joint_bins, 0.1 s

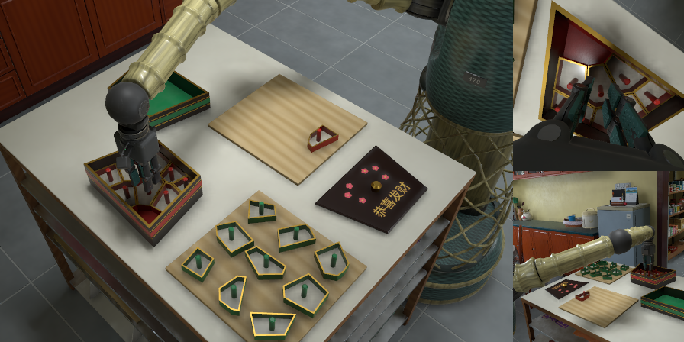R joints 110 44 57 61 -68 -81 6, 924 -501 95, -1 0 -100, 10 -100 0, 27. Torso joints 568. Base. Camera 1444 212 1049, -54 -40 -74, -60 80 0

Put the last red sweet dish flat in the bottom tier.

133 134 129 144 124 127 141 69 128 128 128 128
